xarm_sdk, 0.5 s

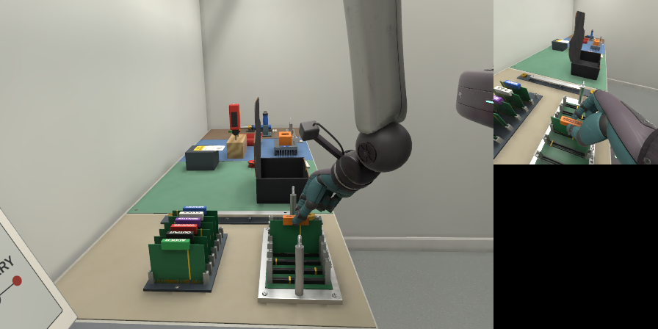R 430 6 97, 51 1 -86, 6 -100 2, 2, tips 17 35 124, 16 58 126, 6 45 63, -10 43 56, -22 41 51. Base. Camera 410 644 385, 18 -95 -27, -98 -17 -3
arm.set_servo_cartesian([430.2, 6.2, 97.2, 178.5, -30.7, 4.0])
arm.set_gripper_position(14)
arm.move_thumb(17.4, 34.6, 123.8)
arm.move_index(16.0, 57.5, 125.7)
arm.move_middle(6.4, 44.9, 62.6)
arm.move_ring(-10.5, 42.8, 56.0)
arm.move_little(-21.8, 41.4, 51.1)
base.move(0.0, 0.0, 0.0)

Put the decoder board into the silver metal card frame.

arm.set_servo_cartesian([440.9, 5.1, 132.2, 178.6, -30.4, 4.1])
arm.set_gripper_position(54)
arm.move_thumb(16.9, 32.1, 124.2)
arm.move_index(15.6, 62.3, 125.5)
arm.move_middle(6.4, 44.4, 66.1)
arm.move_ring(-10.5, 41.3, 58.9)
arm.move_little(-21.8, 40.4, 53.6)
base.move(0.0, 0.1, 0.0)
